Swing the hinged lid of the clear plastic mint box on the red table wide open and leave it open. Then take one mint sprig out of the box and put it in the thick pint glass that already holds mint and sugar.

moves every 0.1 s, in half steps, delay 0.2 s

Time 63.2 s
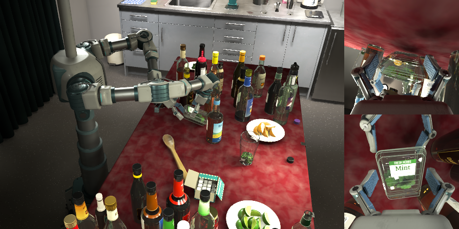C534 R526745618463592515514489598096e483682561 L514753619569567472516523596092e456678701

R492504502
R494500499
hold
R496496499500500500460
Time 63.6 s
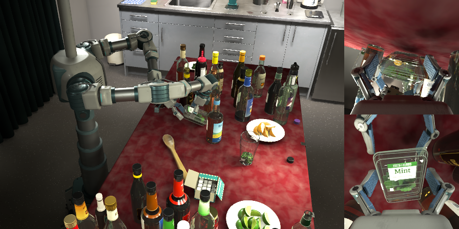C534 R525747619463592514514490599096e483683561 L514753619569567472516523596092e456678701

R496496501500500500460
R496496501500500500460
R496498499500500500490
R496498499500500500490
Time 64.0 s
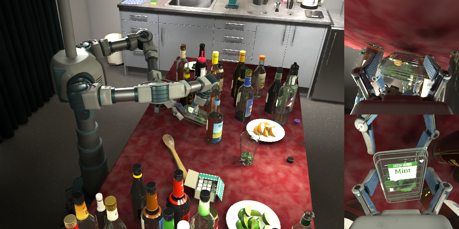C534 R525747619463592514514490599092e483683562 L514753619569567472516523596092e456678701

R496498499500500500490
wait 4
R498494498504502499500
R498492498510504498500
R497492497514506499500
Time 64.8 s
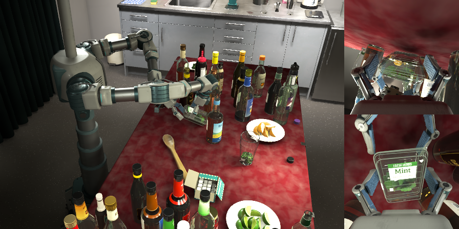C534 R525747619463592515514489598092e483683561 L514753619569567472516523596092e456678700

R497492497514506499500
R499492496512504499500
R498494498510504500500 L498496500500498500510
hold
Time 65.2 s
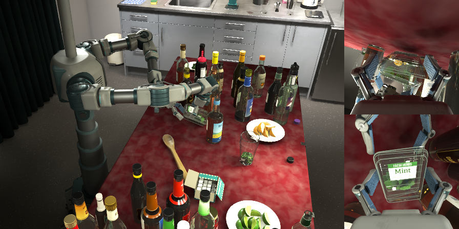C534 R526746618465590526518480596092e483683554 L514753619569567472517523596092e456678700

R498496500 L497494503
R498494500502500498500 L491492504
R496494501504502499500 L487488505
R498494498504502499500 L483486506
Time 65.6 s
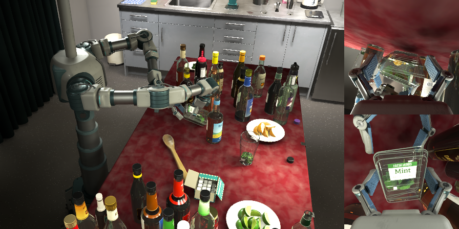C534 R526746618465589529519477595092e483683552 L514753619569567473516523596096e456677701

R498494498504502499500 L481486506
R498494498504502499500 L483486508
R498496500504502499500 L487490505
R496496501 L492494502
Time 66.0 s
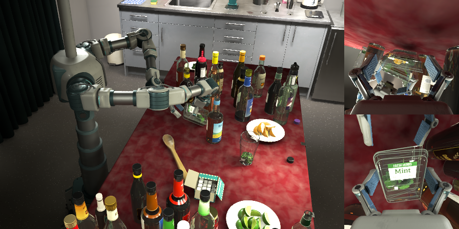C534 R526745618466589532520474594092e482683550 L511750620569567473516523596096e455676703

hold
L496496501
hold
hold
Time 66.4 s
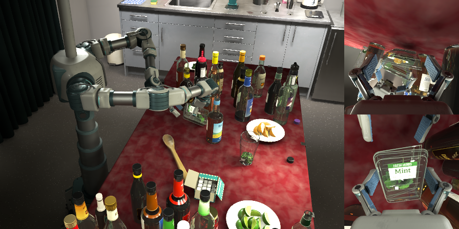C534 R526745618467588533521473594092e482683549 L510750621569567473516523596096e455675704

R498500498501504496500 L499496504508504498500
R497500495504510491500 L498494509514506499494e502474483
R496500493507514486500e495488458 L498492509518506498500
R496500491509514484500 L497494507520506497491
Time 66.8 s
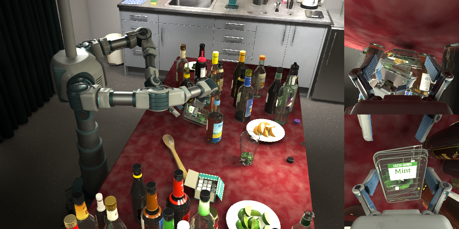C534 R526746618471589535523471593092e482683545 L510749622569568474518518597093e455673702

R498502492510514481500 L500494508520506497500
R500506492510514479500 L498496511518506500492
R504504491512512479500 L500494510512506499500
R504502491515512478500 L500496508508504500483
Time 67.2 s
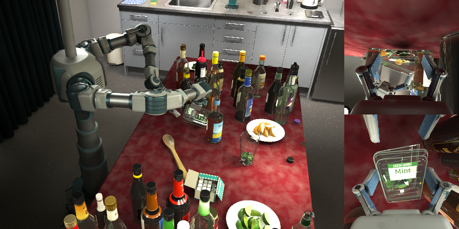C534 R526747616487589544528461588092e480680534 L510749623569570481523504597078e455667698

R502500491517510478500 L504496507
R502500491519508475500 L507498505502500500468
R502500491523506476500 L513500501
R500498490528504479500 L518502500500500500467
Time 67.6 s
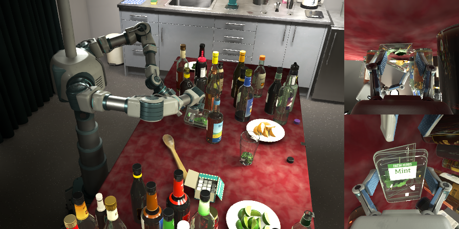C534 R528747614506583555526446580092e476681523 L511748624569571483525500597053e455665698

R498494490532502480500 L520502497
R496492491535500482500 L518502498500500500482
R493492489535500484500 L518504498
R491492490536500486500 L518508500500500500493e506510488
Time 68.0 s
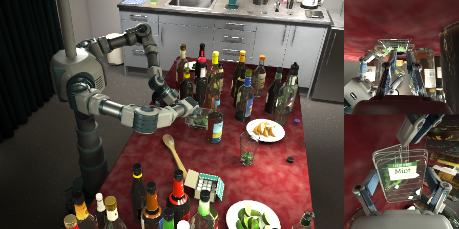C534 R528747611518567572518425564092e470689511 L516750624568571483525500597012e456667696

R493492489537500490500 L518512500e507514486
R493490489533500492500 L518512498e507514486
R496492493521500495500 L514512499e506516490
R496494499510500498500 L508512500500500498500e506516490
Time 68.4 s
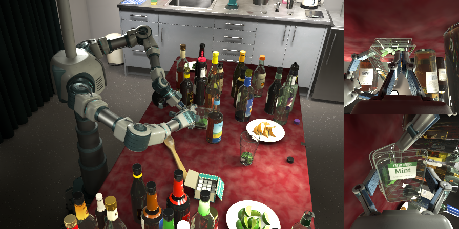C534 R527746608523544586511410543092e462703502 L520753623568571483525500597001e457669694

L504510501
L502508502
R497498503
hold
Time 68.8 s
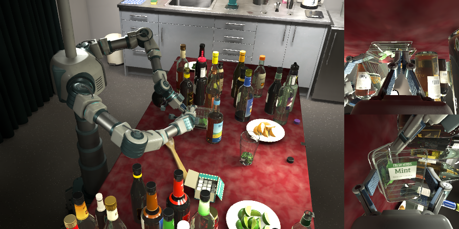C534 R527745608524540588510408539092e460706502 L522756623569571483525500597001e458672693

hold
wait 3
R497496505
hold
hold
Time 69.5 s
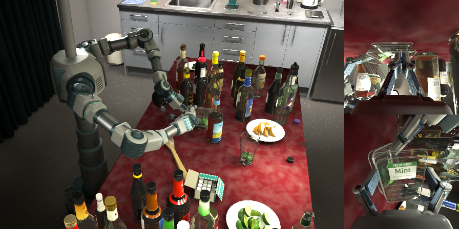C534 R527746608524540588510409539092e460706502 L522756623569571483525500597001e458672692

hold
R498496500500500500510
hold
hold
R497496503
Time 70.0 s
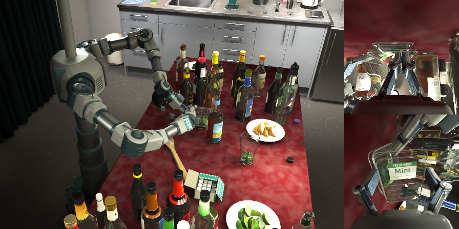C534 R527746608524540588510409539095e460706502 L522756623569571483525500597001e458672692

R497494503492500502500
R497490503477498505500 L498498502
R496486501463498508500 L498500502
R498486498454500513500e539402536
